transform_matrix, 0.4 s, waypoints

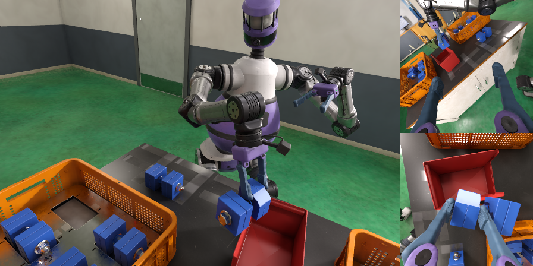R 710 -286 218, 29 15 -94, 45 -89 -1, 47. L 397 72 303, 34 -82 -46, -94 -30 -17, 100. Camera 1124 -555 622, -85 23 -48, 23 97 6
right matrix: 0.846 0.447 0.292 0.710 0.419 -0.895 0.155 -0.286 0.331 -0.008 -0.944 0.218; gripper: 0.047
left matrix: -0.006 -0.939 0.343 0.397 -0.489 -0.296 -0.821 0.072 0.872 -0.173 -0.457 0.303; gripper: 0.100

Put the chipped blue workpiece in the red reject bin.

right matrix: 0.739 0.621 0.261 0.741 0.584 -0.784 0.211 -0.210 0.336 -0.003 -0.942 0.218; gripper: 0.037
left matrix: -0.007 -0.939 0.343 0.397 -0.488 -0.296 -0.821 0.072 0.873 -0.173 -0.456 0.303
